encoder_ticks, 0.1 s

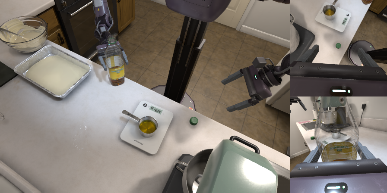R joints 39 79 -102 108 36 31 57, 420 -197 130, 58 80 -10, 81 -59 0, 94. L joints 109 97 -108 123 -62 20 56, 407 287 234, 25 -53 -81, -91 -42 0, 110. Torso joints 883. Camera 898 197 750, -52 -25 -82, -50 87 5
2497,2945,891,3276,2453,2399,2696,94,3289,3148,814,3447,1341,2276,2686,110,883

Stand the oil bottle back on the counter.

2491,2964,889,3283,2460,2412,2697,110,3289,3149,814,3448,1341,2276,2687,110,883
